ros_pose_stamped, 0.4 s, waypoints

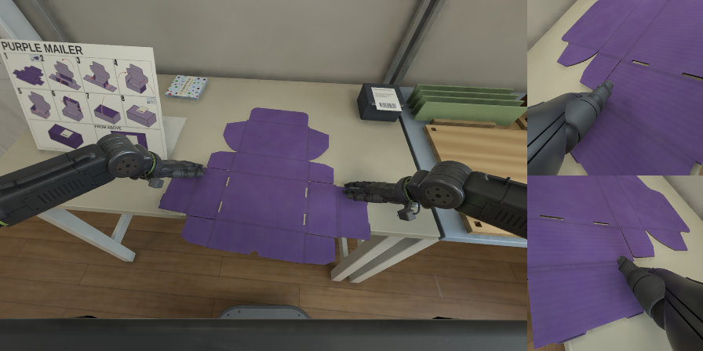R 382 -271 828, -24 1 -97, 82 53 -20, 24, tips 47 87 62, 23 118 85, 3 130 83, -15 122 82, -34 105 70. L 449 225 829, -23 -1 -97, -84 51 20, 23, tips 47 -87 62, 22 -116 86, 3 -130 85, -15 -122 82, -33 -104 71. Base. Head 0 55. Camera 124 0 1373, 57 0 -82, 0 -100 0
right_pose: {position: {x: 0.3816, y: -0.2710, z: 0.8277}, orientation: {x: -0.482, y: -0.868, z: 0.054, w: 0.106}}
right_gripper: {position: 0.0239}
right_thumb: {thumb_x: 0.0466, thumb_y: 0.0872, thumb_z: 0.0622}
right_index: {index_x: 0.0227, index_y: 0.1175, index_z: 0.0851}
right_middle: {middle_x: 0.0030, middle_y: 0.1298, middle_z: 0.0829}
right_ring: {ring_x: -0.0148, ring_y: 0.1217, ring_z: 0.0816}
right_little: {little_x: -0.0337, little_y: 0.1045, little_z: 0.0702}
left_pose: {position: {x: 0.4493, y: 0.2253, z: 0.8289}, orientation: {x: 0.492, y: -0.863, z: -0.053, w: 0.105}}
left_gripper: {position: 0.0233}
left_thumb: {thumb_x: 0.0466, thumb_y: -0.0871, thumb_z: 0.0623}
left_index: {index_x: 0.0219, index_y: -0.1165, index_z: 0.0863}
left_middle: {middle_x: 0.0035, middle_y: -0.1296, middle_z: 0.0851}
left_ring: {ring_x: -0.0151, ring_y: -0.1217, ring_z: 0.0816}
left_little: {little_x: -0.0334, little_y: -0.1041, little_z: 0.0708}
base: {forward: 0.0000, left: 0.0000, turn_left: 0.000}
head: {pan: 0.003, tilt: 0.968}

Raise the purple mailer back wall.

right_pose: {position: {x: 0.3697, y: -0.2725, z: 0.8275}, orientation: {x: -0.461, y: -0.879, z: 0.061, w: 0.108}}
right_gripper: {position: 0.0227}
right_thumb: {thumb_x: 0.0473, thumb_y: 0.0875, thumb_z: 0.0624}
right_index: {index_x: 0.0226, index_y: 0.1210, index_z: 0.0807}
right_middle: {middle_x: 0.0040, middle_y: 0.1273, middle_z: 0.0869}
right_ring: {ring_x: -0.0150, ring_y: 0.1212, ring_z: 0.0817}
right_little: {little_x: -0.0342, little_y: 0.1044, little_z: 0.0706}
left_pose: {position: {x: 0.4036, y: 0.2347, z: 0.8283}, orientation: {x: 0.478, y: -0.869, z: -0.060, w: 0.112}}
left_gripper: {position: 0.0229}
left_thumb: {thumb_x: 0.0466, thumb_y: -0.0871, thumb_z: 0.0624}
left_index: {index_x: 0.0229, index_y: -0.1209, index_z: 0.0808}
left_middle: {middle_x: 0.0035, middle_y: -0.1264, middle_z: 0.0886}
left_ring: {ring_x: -0.0151, ring_y: -0.1215, ring_z: 0.0818}
left_little: {little_x: -0.0335, little_y: -0.1046, little_z: 0.0706}
base: {forward: -0.0001, left: -0.0001, turn_left: 0.000}
